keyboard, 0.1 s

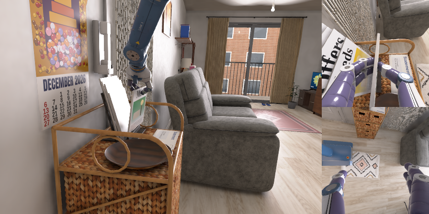R 766 -223 585, -30 91 28, 12 -25 96, 126, tips 0 -75 146, 12 74 147, -12 74 147. L -80 134 883, -1 70 72, 97 19 -17, 1, tips 0 11 145, 12 -8 145, -12 -7 146. Camera 1139, 1 22 98, 100 -3 0

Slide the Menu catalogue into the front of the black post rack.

R> a1 r1 s1 L> x1
